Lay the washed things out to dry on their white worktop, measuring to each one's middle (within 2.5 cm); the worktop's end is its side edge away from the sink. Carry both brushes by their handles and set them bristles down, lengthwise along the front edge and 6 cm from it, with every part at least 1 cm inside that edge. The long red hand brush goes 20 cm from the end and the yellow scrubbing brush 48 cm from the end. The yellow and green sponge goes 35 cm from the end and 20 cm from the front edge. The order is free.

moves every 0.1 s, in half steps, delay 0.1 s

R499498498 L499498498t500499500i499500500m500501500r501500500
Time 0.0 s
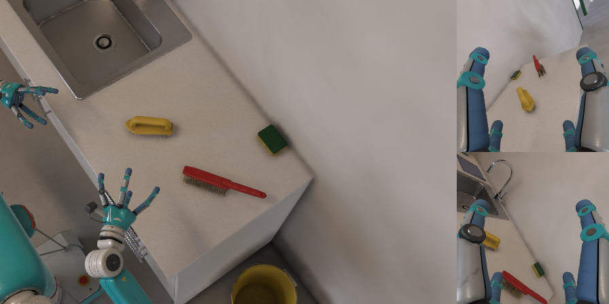C567 R469845367520508598598504479126t500427623i572500623m500572623r428500623e490886270 L397884440593507464466480408126t500573623i573500623m500427623r427500623e297931448

L511502501500498503500t500491500i491500500m500509500r509500500
L531506505498496507500t500488500i488500500m500512500r512500500
L549510508496492514500t500489500i489500500m500511500r511500500
L559514510493488522500t500492500i489500500m500511500r511500500
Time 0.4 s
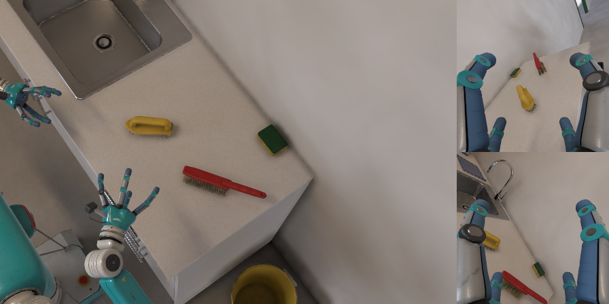C567 R469845367520508598598504479126t500427623i572500623m500572623r428500623e490886270 L401885441594510466469477408112t500563623i563500624m500437624r437500624e298930450

L564516510491484526500t500494500i489500500m500511500r511500500
L567516510491482529500t500495500i489500500m500511500r511500500
L569516509491482529500t500495500i496500500m500504500r504500500
L569516509491482529500t500494500i496500500m500504500r504500500
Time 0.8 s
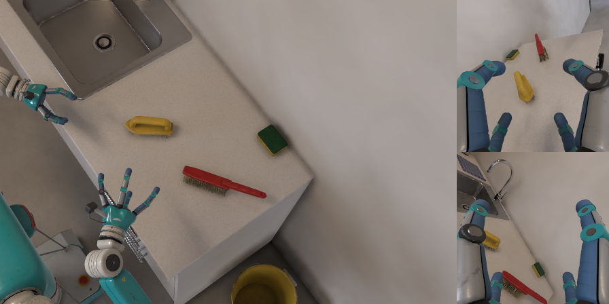C567 R469845367520508598598504479126t500427623i572500623m500572623r428500623e490886270 L416890443593527476485467407092t500555624i551500623m500449623r449500623e307920461

L569516509491482529500t500493500i496500500m500504500r504500500
L567514510491482529500t500496500i487500499m500513499r513500499
L567514510491484529500t500500499i498500500m500502500r502500500
L570516511491484529500t500501500i499500500m500501500r501500500
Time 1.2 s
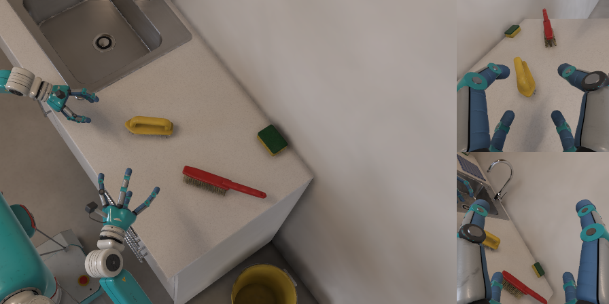C567 R469845367520508598598504479126t500427623i572500623m500572623r428500623e490886270 L431894446588545485506459409078t500548624i543500623m500457623r457500623e324912469

L570516511492482531500t500498500i504500500m500496500r496500500
L569516509492482531500e598474497
L569516509491484529500
L570516508491484529500
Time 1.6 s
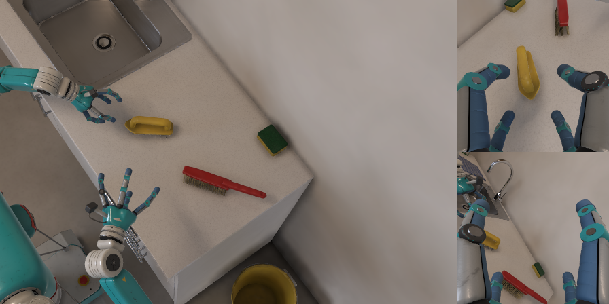C567 R469845367520508598598504479126t500427623i572500623m500572623r428500623e490886270 L446899448577564492526457414080t500547623i546500623m500454623r454500623e345905470

L570514511491482529500
L570516511491482529500
L566516509491484526500
L559512510493486522500
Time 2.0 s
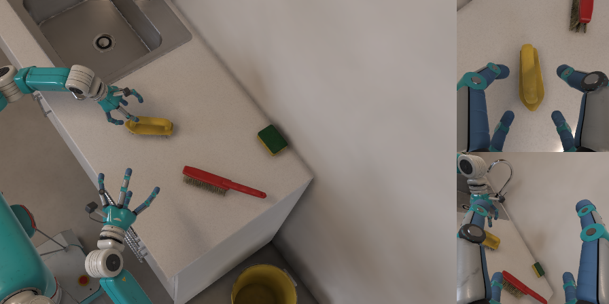C567 R469845367520508598598504479126t500427623i572500623m500572623r428500623e490886270 L462903451562579496546459421080t500547623i546500623m500454623r454500623e365897466

L546510508496490517500
L536508505498494510500
L524504503
hold
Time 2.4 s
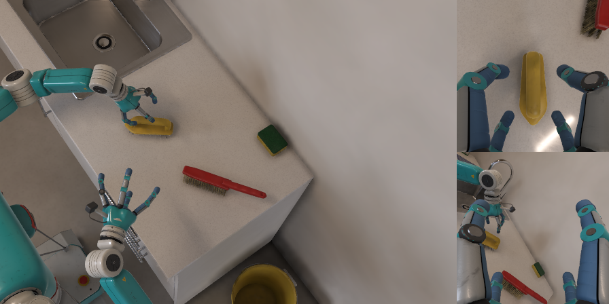C567 R469845367520508598598504479126t500427623i572500623m500572623r428500623e490886270 L471906452553585497556463426080t500547623i546500623m500454623r454500623e377891460

hold
hold
hold
hold
L497494500
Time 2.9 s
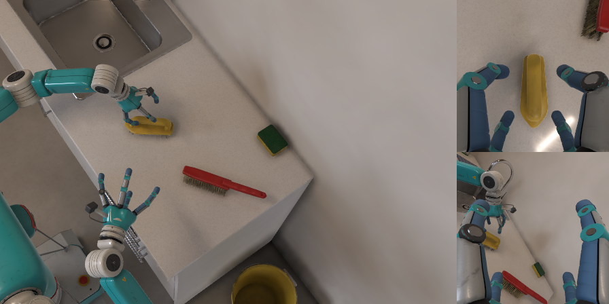C567 R469845367520508598598504479126t500427623i572500623m500572623r428500623e490886270 L472906452553585497556463426080t500547623i546500623m500454623r454500623e378891459

hold
hold
hold
L505508496t500495500i495500500m500505500r505500500
L512522495t500490500
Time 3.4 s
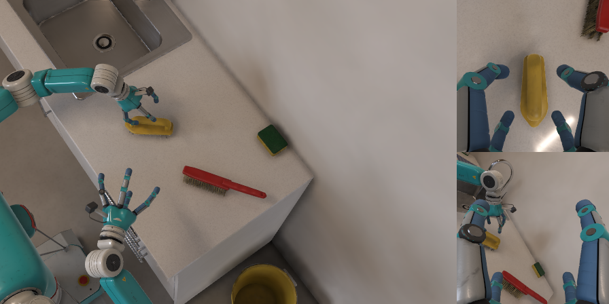C567 R469845367520508598598504479126t500427623i572500623m500572623r428500623e490886270 L472906452553585497555462426080t500547623i546500623m500454623r454500623e378891459

L517532496t500495500i495500500m500505500r505500500
L519536497t500495500i495500500m500505500r505500500
L516532497t500495500i495500500m500505500r505500500
L511526498i491500500m500509500r509500500
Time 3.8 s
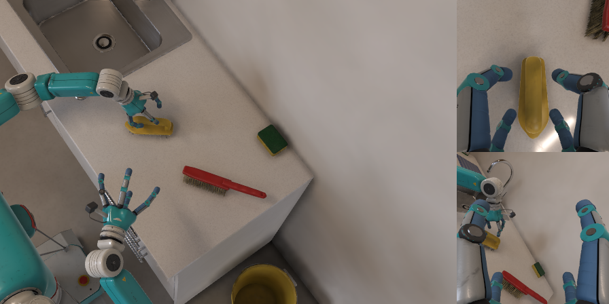C567 R469845367520508598598504479126t500427623i572500623m500572623r428500623e490886270 L476912452553585497555462426067t500540623i541500623m500459623r459500623e380893457

L509518498t500494500i495500500m500505500r505500500
L506512498t500494500i495500500m500505500r505500500
Li495500500m500505500r505500500
Lt500494498i490500498m500510498r510500498
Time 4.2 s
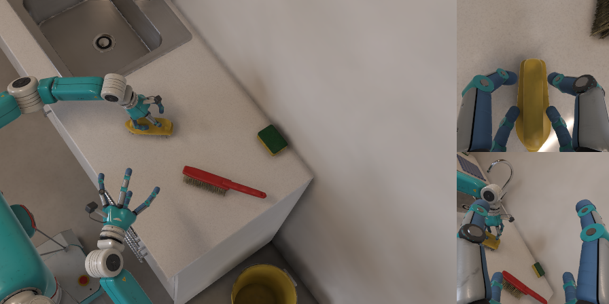C567 R469845367520508598598504479126t500427623i572500623m500572623r428500623e490886270 L478917451553585497556462426053t500532623i534500623m500466623r466500623e381895456

Lt500499500i497500500m500503500r503500500
hold
Lt500497501i498500501m500502501r502500501
L501500502t500495500i496500500m500504500r504500500
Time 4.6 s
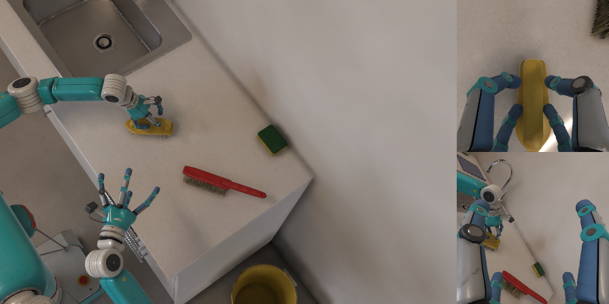C567 R469845367520508598598504479126t500427623i572500623m500572623r428500623e490886270 L478918451553585497556462426045t500529623i529500623m500471623r471500623e381895456

L501502502498498501500t500494500i495500500m500505500r505500500
Lt500494500i495500500m500505500r505500500
L500498500500500500500t500495500i495500500m500499500r499500500
Lt500495500i495500500m500499500r499500500
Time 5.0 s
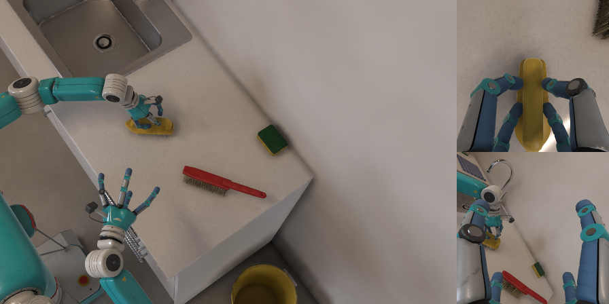C567 R469845367520508598598504479126t500427623i572500623m500572623r428500623e490886270 L478918452552585497556462427035t500523623i525500623m500474623r474500623e381895455

Lt500495500i495500500
Lt500495500i495500500
Lt500495500i495500500
L499496498t500495500i495500500
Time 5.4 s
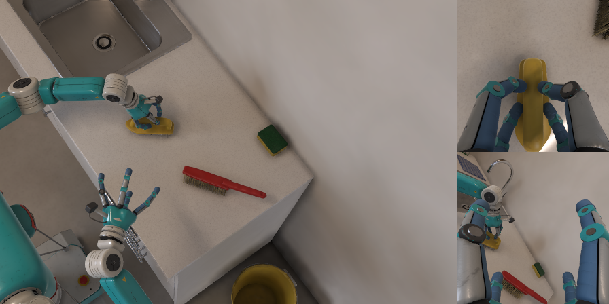C567 R469845367520508598598504479126t500427623i572500623m500572623r428500623e490886270 L478918452553585497556462426030t500517623i519500623m500473623r473500624e381895455

Lt500499500i495500500
Li494500500
L499498498t500495497i495500497m500507498r506500498
Lt500492496i491500495m500510496r510500496
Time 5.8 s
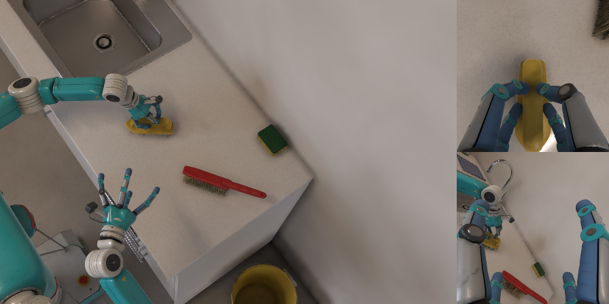C567 R469845367520508598598504479126t500427623i572500623m500572623r428500623e490886270 L478918452553585497556462426028t500514624i515500624m500473624r473500624e381895455

Lt500493497m500509497
L499496498r509500497
L499488498i494500497
L496474498m500508497
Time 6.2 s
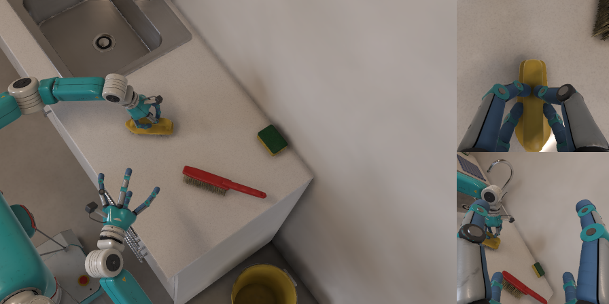C567 R469845367520508598598504479126t500427623i572500623m500572623r428500623e490886270 L479918452553585497556462426022t500510622i512500622m500475623r474500623e381895455

L488454492500504500500m500510497r510500497
L477444486500510500500t500497499i495500498r511500497e494486508
L462456477500520500500t500497498i494500497m500511496r512500496
L451474471500530500500t500496498i493500497m500513495r513500495
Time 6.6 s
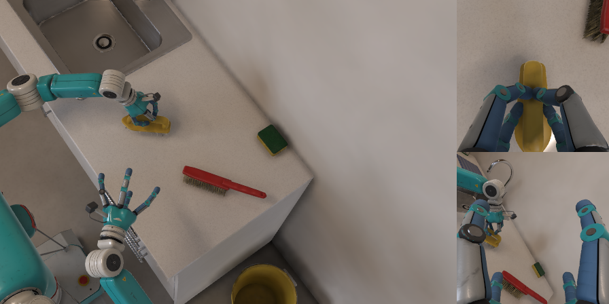C567 R469845367520508598598504479126t500427623i572500623m500572623r428500623e490886270 L476910450553585495554462424018t500507621i509500620m500476623r475500623e381892457

L445490471500534500500i493500496m500514494r514500494
L447496469500534500500t500496497i492500495m500515493r516500493
L447498466500534500500t500495497i491500495m500516493r517500493
L455496473500528500500t500494496i490500494m500517492r518500492
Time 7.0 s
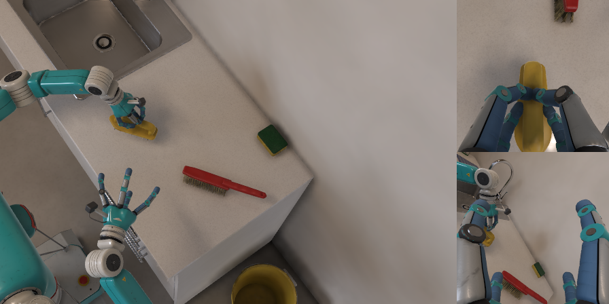C567 R469845368520508598598504479126t500427623i572500623m500572623r428500623e490886270 L465908444550585483534463414016t500506620i507500620m500476623r476500623e374894461

L477496486498514501500t500494496i489500493m500518491r519500491
Lt500493496i488500493m500519491r520500491
Lt500493496i487500492m500520491r521500490
L499498498t500497498i493500496m500514494r515500494
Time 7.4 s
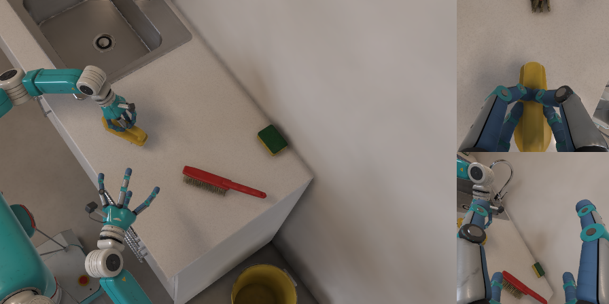C567 R469845367520508598598504479126t500427623i572500623m500572623r428500623e490886270 L460908440547585477523462410015t500505619i507500619m500477622r476500623e371896463

L493498498500502500500
L484496490500506500500
L473496484500512500500t500495497i491500495m500516493r517500493
L465496478500520500500t500493496i489500493m500519491r520500491
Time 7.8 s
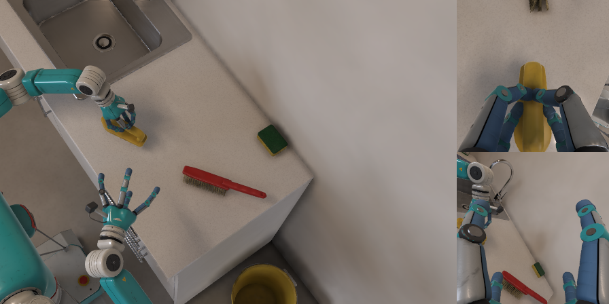C567 R469845367520508598598504479126t500427623i572500623m500572623r428500623e490886270 L458908440547585476522462410016t500506620i507500619m500476622r476500623e370896463

L469496482500518500500t500492495i487500491m500521490r522500489
L485498492500510500500
Lt500494497i489500494m500518492r519500492
Lt500497498i493500496m500514494r515500494
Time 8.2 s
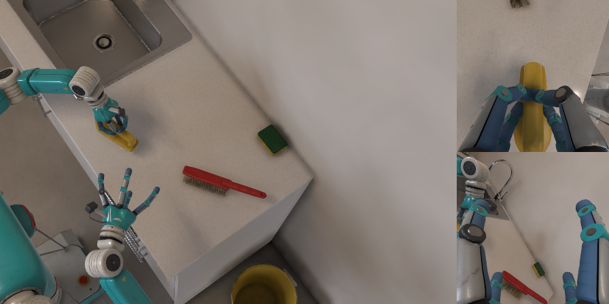C567 R469845367520508598598504479126t500427623i572500623m500572623r428500623e490886270 L453908436544585471511462408015t500505619i506500619m500477622r476500622e367897464

L497496497
L489496494500504500500
L478498487500510500500t500495496i491500494m500517492r518500492
L469496482500518500500t500493496i489500493m500519491r520500491
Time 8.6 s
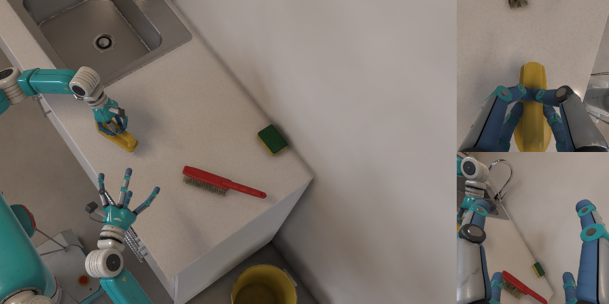C567 R469845367520508598598504479126t500427623i572500623m500572623r428500623e490886270 L452908436543585470510462408016t500506620i507500619m500476622r476500623e367898465

L474496485500516500500t500492495i487500491m500521490r522500489
hold
hold
L497498497t500497498i493500496m500514494r515500494
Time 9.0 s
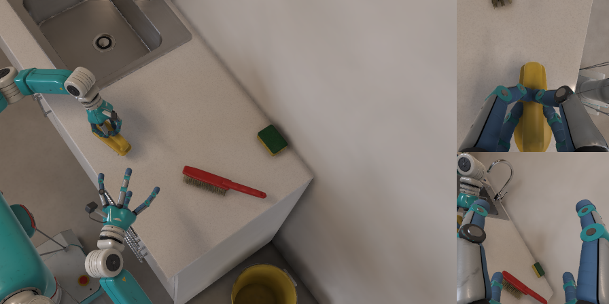C567 R469845367520508598598504479126t500427623i572500623m500572623r428500623e490886270 L448908433541585466501462407015t500505619i506500619m500477622r476500622e365899465

L488498492500506500500
L478500487500512500500
L469504482500518500500t500495497i491500495m500517493r518500492
L465506478500522500500t500493496i488500493m500520491r521500491
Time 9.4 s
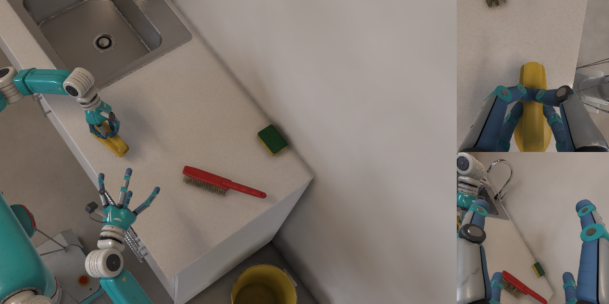C567 R469845367520508598598504479126t500427623i572500623m500572623r428500623e490886270 L445909432539585464498462407016t500506619i507500619m500476622r476500623e364899466

L477504486500516500500t500492495i487500492m500521490r522500490
hold
hold
L490506495500506500500t500496498i492500495m500516493r516500493
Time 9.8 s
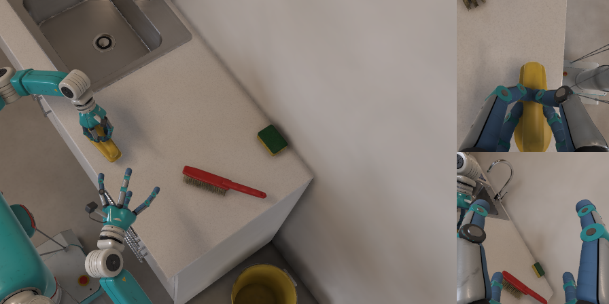C567 R469845367520508598598504479126t500427623i572500623m500572623r428500623e490886270 L441910429535585460488462408015t500505619i507500619m500477622r476500623e362901466

L484512490500512500500t500497499i493500496m500514494r515500494
L486514491500512500500t500496498i492500495m500516493r516500493
L493512495500510500500t500496498i493500496m500515494r515500494
hold
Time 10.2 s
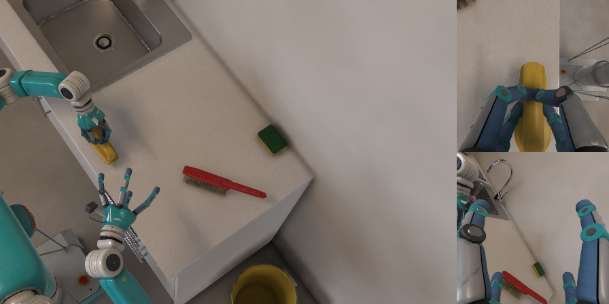C567 R469845367520508598598504479126t500427623i572500623m500572623r428500623e490886270 L439913428532585458482462409016t500506620i507500619m500476622r476500623e360902466

L499500498
L499498498
hold
hold
L497500500502500499500
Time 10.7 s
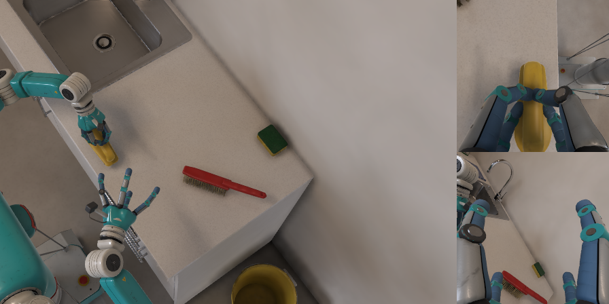C567 R469845367520508598598504479126t500427623i572500623m500572623r428500623e490886270 L439914428531585457480462410016t500506620i507500619m500476623r476500623e360903466

L497506500
L497508500
L500508500
L500508500
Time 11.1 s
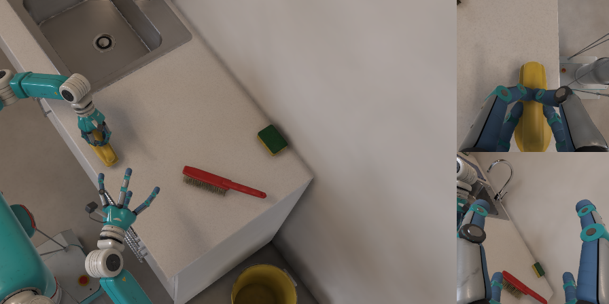C567 R469845367520508598598504479126t500427623i572500623m500572623r428500623e490886270 L438916428532585458479462410016t500506620i507500619m500476623r476500623e359904466

L499508498
L497510500
L497512500t500495497i491500495m500518492r518500492
L499512498t500493496i489500493m500520490r520500490
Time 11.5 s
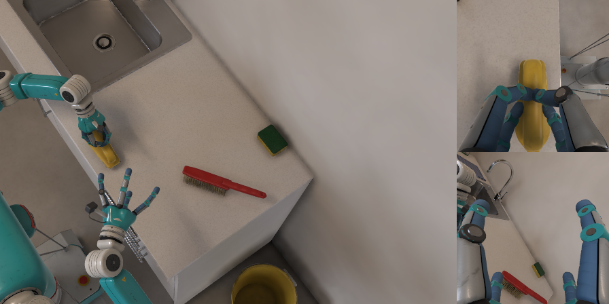C567 R469845367520508598598504479126t500427623i572500623m500572623r428500623e490886270 L438918428532584457479462410016t500505620i507500619m500476623r476500623e359905466

L499498498t500492495i487500492m500522489r522500489
hold
hold
hold
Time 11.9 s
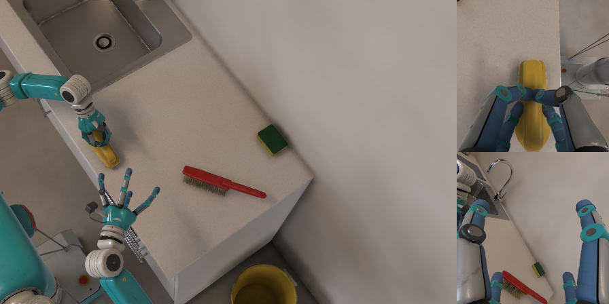C567 R469845367520508598598504479126t500427623i572500623m500572623r428500623e490886270 L439918428532585457479462410016t500505619i507500619m500476623r476500623e359905466

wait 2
Lt500495496i489500493m500520490r520500490
Lt500506500i502500499m500510495r510500495
Lt500521503i519500503m500497499r497500499
Lt500526504i525500504m500491500r491500500
Li524500504m500491501r491500501
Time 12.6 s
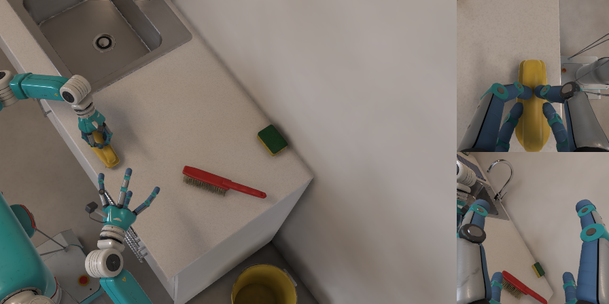C567 R469845367520508598598504479126t500427623i572500623m500572623r428500623e490886270 L438918428532585457479462410030t500517621i515500620m500474622r474500622e359905466

Lt500510501i513500502m500492501r492500501
Lm500497500r497500500
hold
Lm500501500r501500500
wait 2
Rt500507500i493500500m500493500r507500500 L495484504t500508500i508500500m500492500r493500500
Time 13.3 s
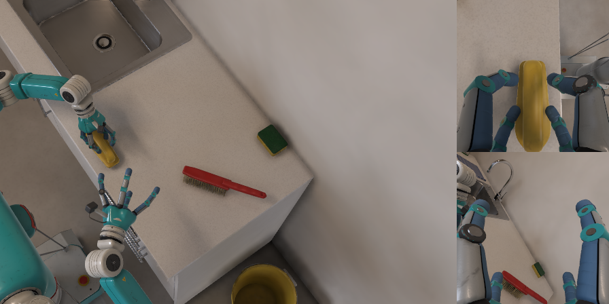C567 R469845367520508598598504479126t500427623i572500623m500572623r428500623e490886270 L438918428532585458479463410052t500532623i532500623m500467623r467500623e359905466

Rt500512500i488500500m500488500r512500500 L492468509t500514500i514500500m500486500r486500500
Rt500511500i489500500m500489500r511500500 L486450515i513500500
Rt500509499i490500499m500490499r510500499 L482436519
Rt500506500i490500500m500490500r510500500 L474422525t500503500
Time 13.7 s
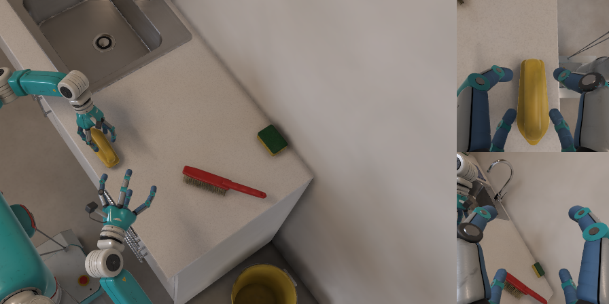C567 R469845367520508598598504479110t500438624i562500624m500562624r438500624e490886270 L437912430532585458479463410074t500544623i543500623m500457623r457500623e359902467

Rt500505500i489500500m500489500r511500500 L468412528
Rt500505500i488500500m500488500r512500500 L461410528e480444520
Rt500506500i489500500m500489500r511500500 L457414527e469438522
Rt500508500i489500500m500489500r511500500 L458422525e465436520
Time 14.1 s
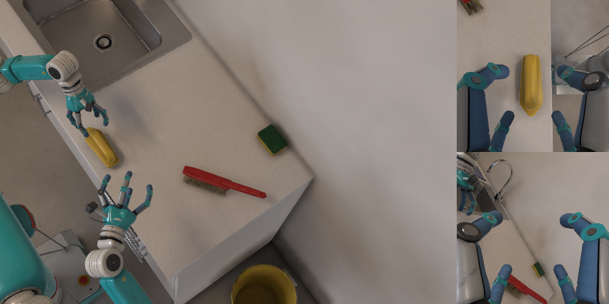C567 R469845367520508598598504479091t500445623i550500623m500550623r450500623e490886270 L431895436532585458479463410080t500547623i546500623m500454623r453500623e356891471

Rt500508500i495500500m500495500r505500500 L462432523e463440516
Rt500509500i496500500m500496500r504500500 L469446516e474456509
Rt500508500 L478460511
Rt500502500i492500499m500492499r508500499 L488476505
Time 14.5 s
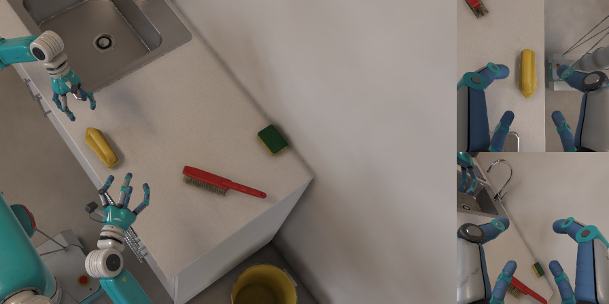C567 R469845367520508598598504479072t500455623i541500623m500541623r459500623e490886270 L423880441532585458479463410080t500547623i546500623m500454623r453500623e349879474

Rt500509498i482500496m500482496r518500496 L496490501
Rt500503499i496500499m500496499r504500499
Rt500502500i505500501m500505501r495500501
Rt500498501
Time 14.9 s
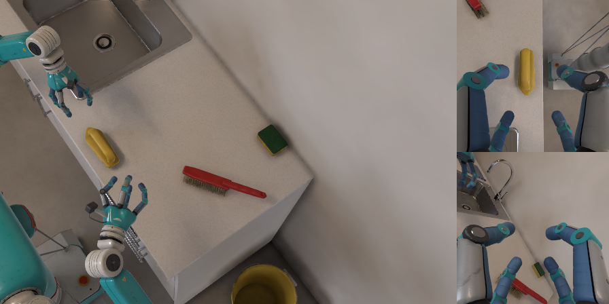C567 R469845367520508598598504479053t500463622i529500621m500529621r471500621e490886270 L421877442532585458479463410080t500547623i546500623m500454623r453500623e349877475

hold
R497496497i503500500m500503500r497500500
hold
L499498498
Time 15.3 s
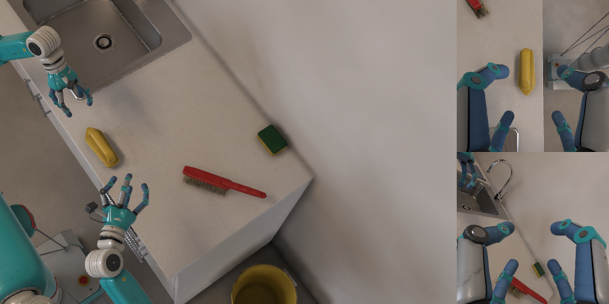C567 R469845367520508598598504479063t500461623i538500623m500538623r462500623e490886270 L421878442532585458479463410080t500547623i546500623m500454623r453500623e349877475

R497496500
hold
L499498498
R499498498
R499504498e500510503 L499496498
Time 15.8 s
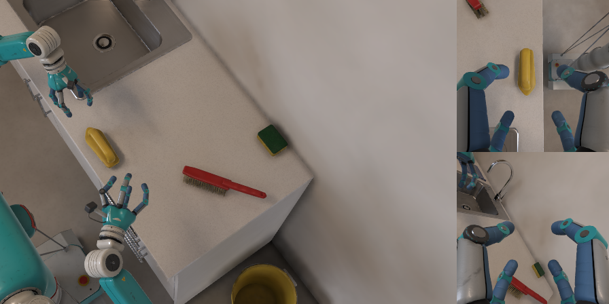C567 R469845367520508598598504479064t500461623i539500623m500539623r461500623e490885270 L421878441532585458479463410080t500547623i546500623m500454623r453500623e349877475

R499510498e502522509 Le503504500
R499516498e502528511
R499520498e502532511 Le508510501
R499524498e504536510 Le511514498
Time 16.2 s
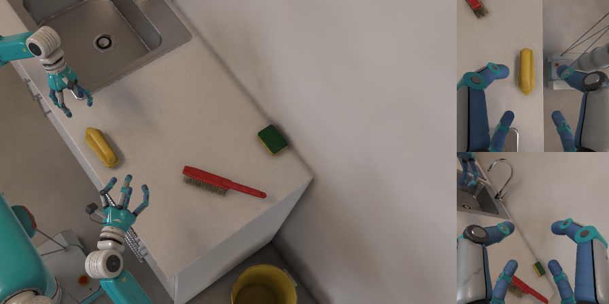C567 R469847367520508598598504479064t500461623i539500623m500539623r461500623e490889271 L421878441532585458479463410080t500547623i546500623m500454623r453500623e349878475

R499530498e504540510 Le513514499
R500532500e504542510 L499494498e513514499
R497534500e504544510 Le514514498
R497538500e504546510 Le514516498
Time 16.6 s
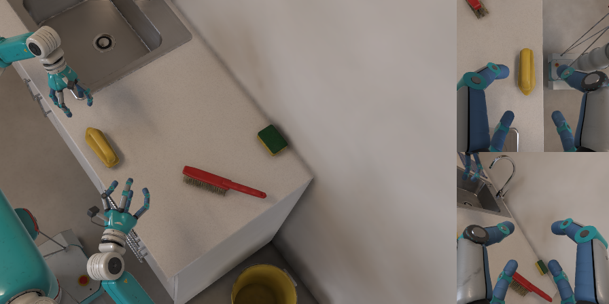C567 R469854367520508598598504479064t500461623i539500623m500539623r461500623e491898273 L421878442532585458479463410080t500547623i546500623m500454623r453500623e352881474

R499540498e505548509 Le514516498
R499540498e505548509 Le516516497
R499538498e505546509 Le516516497
R499538498e505544509 Le516516497
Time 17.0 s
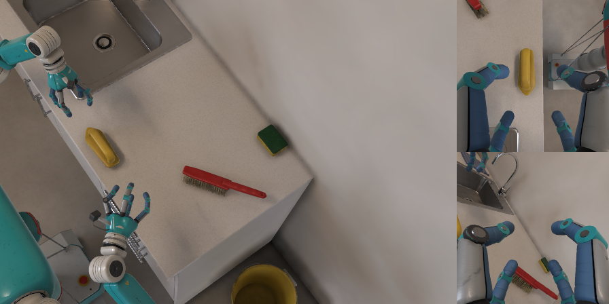C567 R469863367520508598598504479064t500461623i539500623m500539623r461500623e492908275 L421878441532585458479463410080t500547623i546500623m500454623r453500623e355884474

R499536498e505542509 L499498498e515514495
R497532500e504538507 Le513514497
R496526498e504534507 Le511512498
R497522497e504530507 Le509510498
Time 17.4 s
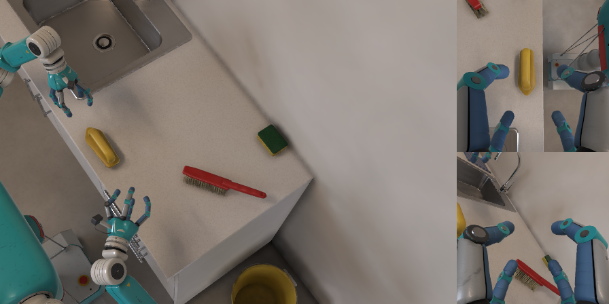C567 R469872368520508598598504479064t500461623i539500623m500539623r461500623e493917277 L421878441531585458479463410080t500547623i546500623m500454623r453500623e359887473

R499520498e502526506 L499500498
R499512498e502518506 Le504508499
R496506498e501512504
Re500506503
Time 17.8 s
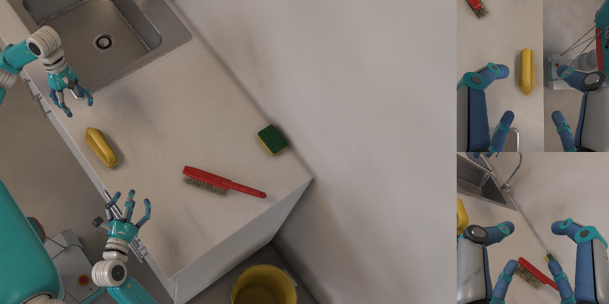C567 R469876367520508598598504479064t500461623i539500623m500539623r461500623e493922279 L422878441532585458479463410080t500547623i546500623m500454623r453500623e360889472

hold
hold
hold
R500498500
R501496502500500497500
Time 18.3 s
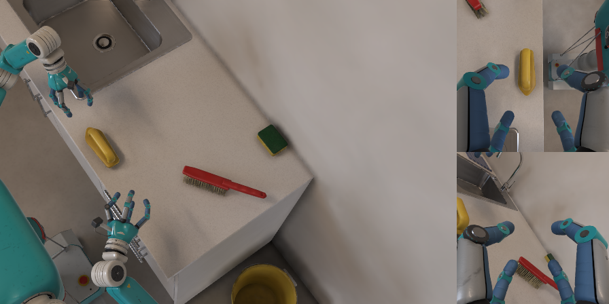C567 R469877367520508598598504479064t500461623i539500623m500539623r461500623e493923279 L422878441532585458479463410080t500547623i546500623m500454623r453500623e360889472

R505492506501500492500
R512488511502500487500
R517484517501498483500
R524482522502500477500
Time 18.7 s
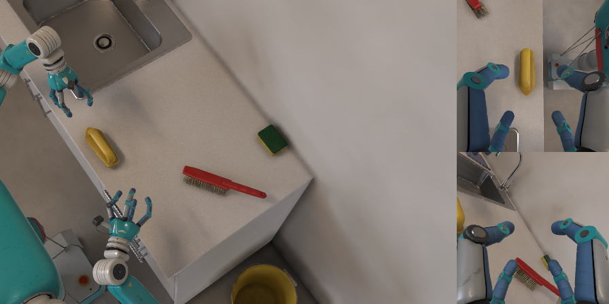C567 R470875369521506598598498479064t500461623i539500623m500539623r461500623e494923279 L421878441532585458479463410080t500547623i546500623m500454623r453500623e360889472

R531480526504500470500e500492497
R536480530504502465500e500492494
R545480530503504461500e500492497
R551480535502506456500e501492502
